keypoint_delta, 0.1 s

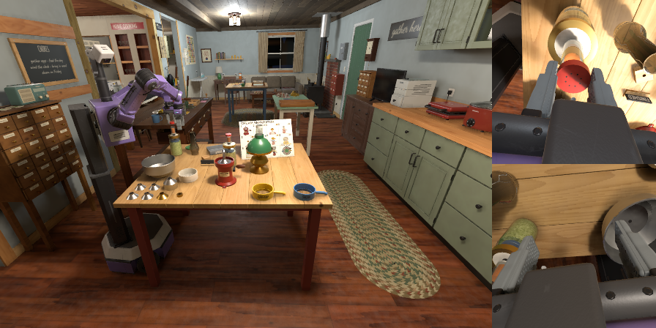R -471 435 1565, 0 100 0, 6 0 -100, 94. L -593 451 1757, 0 100 0, 100 0 -2, 39. Base. Camera 730, -1 43 90, 100 2 0

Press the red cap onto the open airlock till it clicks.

R500500500499500500499500500 L500502498493501500509501500 B500500500
